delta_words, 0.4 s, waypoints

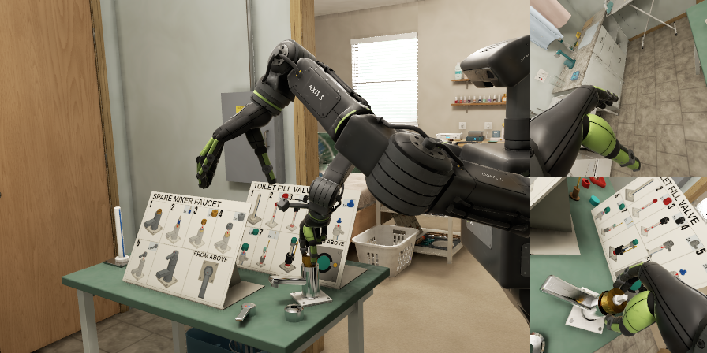R 103 447 1325, 0 100 -1, -17 1 99, 47, tips 15 16 124, 24 78 126, 6 78 126, -10 40 66, -21 39 60. L -54 151 890, 0 100 0, 99 0 -10, 96, tips 15 12 123, 21 -106 124, 4 -106 125, -13 -107 122, -28 -104 102. Base. Camera 572, -1 16 99, 100 5 0

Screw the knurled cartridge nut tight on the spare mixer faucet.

R right 1 up 1 ccw 33 tipleft 1 close 1t500500500i500500500m500500500r500500500l500500500 L right 1 away 1 tipaway 0 B500500500
